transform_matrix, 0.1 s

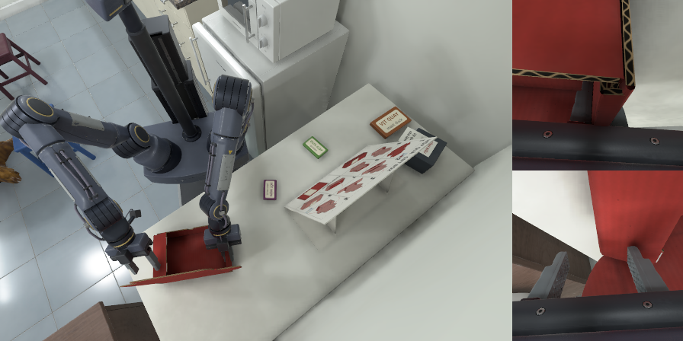R 537 -157 107, 56 9 -82, 8 98 16, 64. L 552 86 23, 57 -3 -82, 6 100 0, 9. Base. Camera 670 210 920, -41 3 -91, 21 97 -6
right matrix: -0.824 0.076 0.562 0.537 0.155 0.984 0.094 -0.157 -0.546 0.164 -0.822 0.107; gripper: 0.064
left matrix: -0.822 0.058 0.567 0.552 0.046 0.998 -0.035 0.086 -0.568 -0.002 -0.823 0.023; gripper: 0.009
base: 0.000 0.000 0.000

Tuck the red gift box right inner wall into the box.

right matrix: -0.808 0.070 0.585 0.538 0.200 0.967 0.160 -0.156 -0.554 0.247 -0.795 0.090; gripper: 0.067
left matrix: -0.807 0.057 0.587 0.554 0.044 0.998 -0.035 0.085 -0.588 -0.003 -0.809 0.018; gripper: 0.008
